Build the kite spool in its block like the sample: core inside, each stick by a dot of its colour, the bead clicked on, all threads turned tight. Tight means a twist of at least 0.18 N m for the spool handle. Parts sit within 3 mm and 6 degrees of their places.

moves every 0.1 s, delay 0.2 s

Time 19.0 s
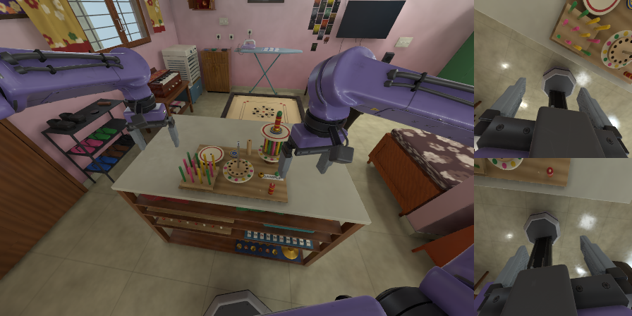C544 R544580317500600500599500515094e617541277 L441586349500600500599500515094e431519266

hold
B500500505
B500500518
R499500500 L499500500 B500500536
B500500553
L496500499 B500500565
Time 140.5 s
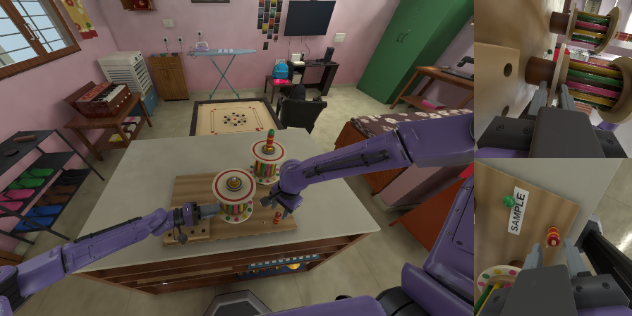C544 R544645322500600500563500422042e594531290 L486649327594514530513401504024e381605256

R500511500
R501523499
R501531499e487511518
R501529500e489512517
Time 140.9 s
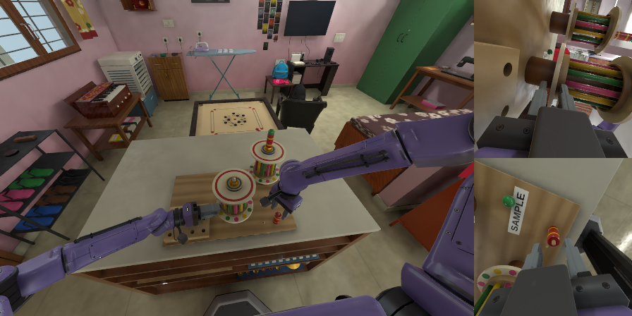C544 R544646323500600500563500422042e594532291 L486649327594514530513401504024e381605256

R500521500e492510513
R500513500e494506508
R500506499e497503504
Re498501501
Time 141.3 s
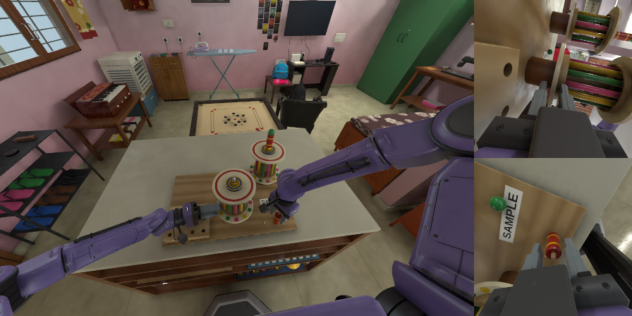C544 R544656322500600499562500422042e590535297 L486649327594514530513401504024e381605256

hold
R500500500
hold
R500500500500500500460
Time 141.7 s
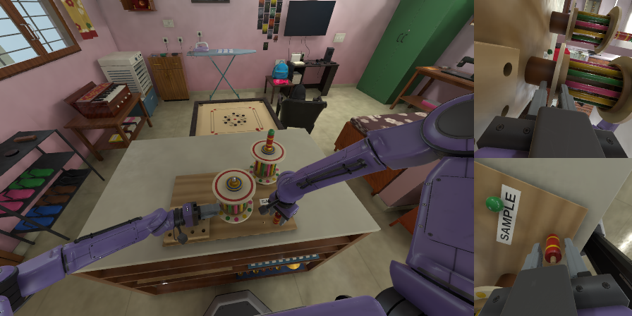C544 R544658322500600500562500422042e589536298 L486649327594514530513401504024e381605256

R500500500500500500460
R500500500500500500463
hold
R500497500
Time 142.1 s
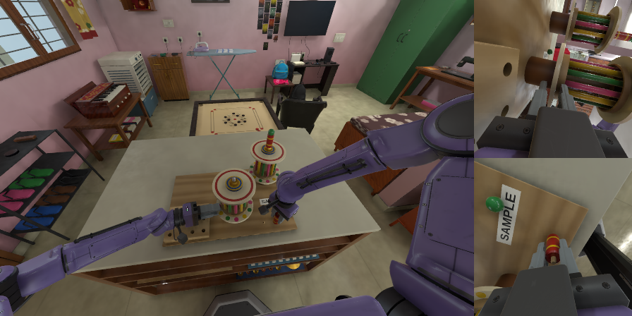C544 R544658322500600500562500422025e589536298 L486649327594514530513401504024e381605256

R499484501
R498468501e512487482
R494452502e516482475
R490444502e515482472
R486441503e509482474
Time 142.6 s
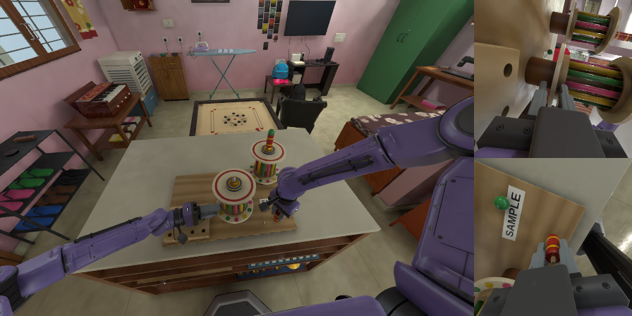C544 R543651323500600500562500422025e591534295 L486649327594514530513401504024e381605256

R482441504e503483476
R478441505e498483480
R475442504e493484484
R471444504e488485488
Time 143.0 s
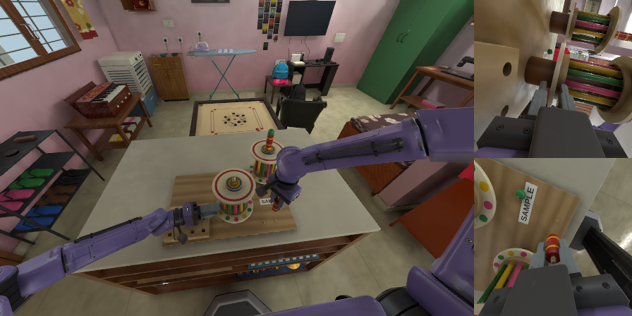C544 R538630324500600500562500422025e595527286 L486649327594514530513401504024e381605256

R468446503e483485491
R464450504500500500500e477487494
R459453505e472488498
R454459508e466490503
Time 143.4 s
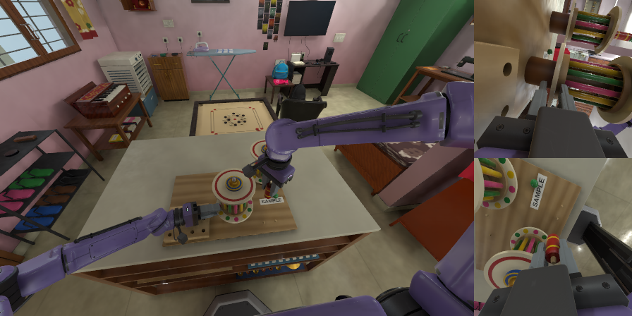C544 R528611325500600500562500422025e591522281 L486649327594514530513401504024e381605256

R451464510e461493507
R452474513e460497511
R456483514e462501513
R467496512e471503513
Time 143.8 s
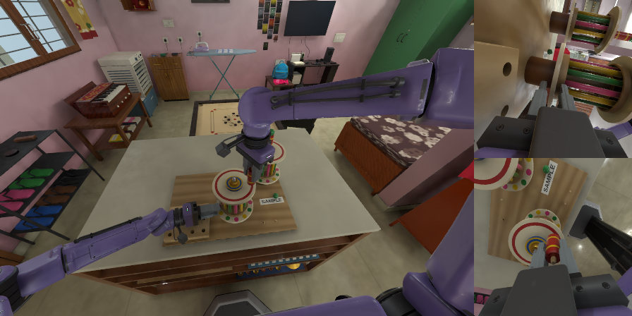C544 R512596328500600500562500422025e580518281 L486649327594514530513401504024e381605256

R479505509e481504510
R491507504e491503506
R497504502e497502503
hold
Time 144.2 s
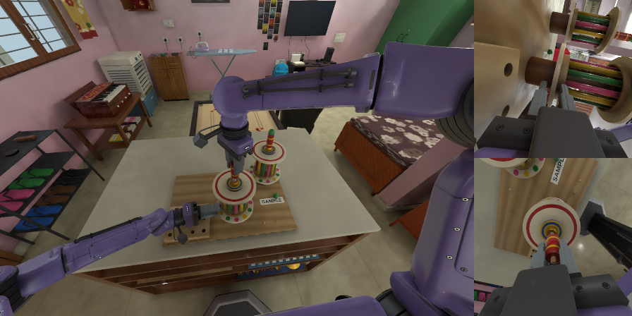C544 R501595332500600500562500422025e569519285 L486649327594514530513401504024e382605256

hold
hold
R500502499
R501504499
R501506499
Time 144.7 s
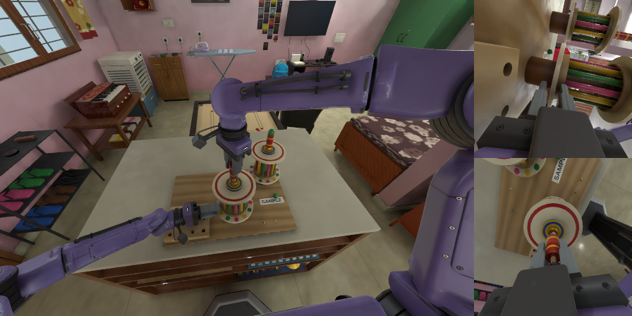C544 R501595332500600500562500422025e568519286 L486649327594514530513401504024e381605256

R501507500
R500509500
R500511500
R500509500
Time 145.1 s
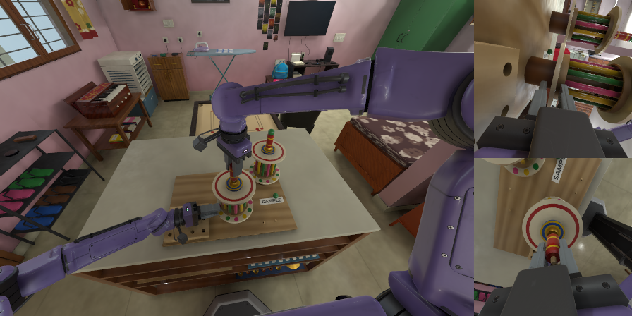C544 R501597332500600500562500422025e567519286 L486649327594514530513401504024e381605256

hold
hold
hold
hold
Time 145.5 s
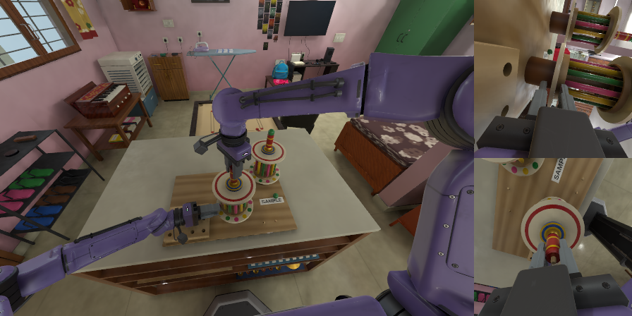C544 R501600332500600500562500422025e567520287 L486649327594514530513401504024e381605256

R500501500500478500510
R500501500500456500500e515514516
R500501500500438500500
R501500501500435500500e520523523
R501500500500434500500
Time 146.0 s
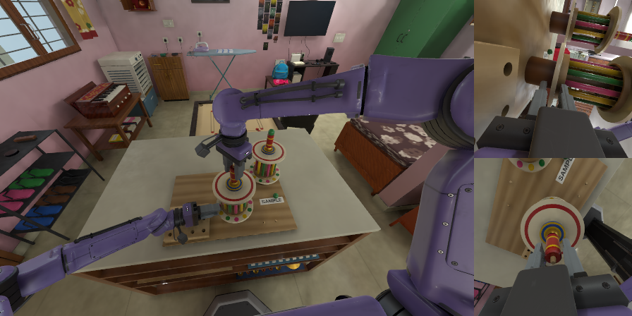C544 R501600332500600500578500437035e569521289 L486649327594514530513401504024e382605256

R500500500500434500500e517525522
R499500500500434500500
R500500500500435500500e512526519
R500500500500435500500
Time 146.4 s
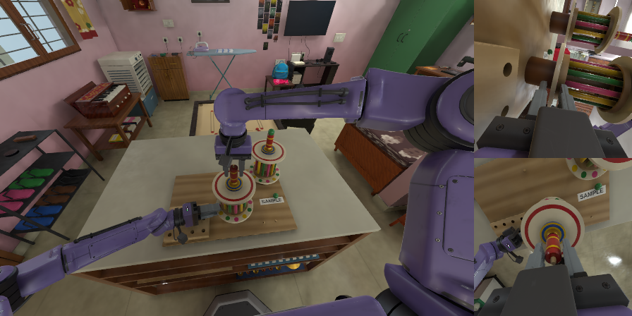C544 R501600332500600500599500512035e575529296 L486649327594514530513401504024e381605256

R501500500500435500500e510527517
R500500500500434500500
R500500500500434500500e507526515
R500500500500434500500
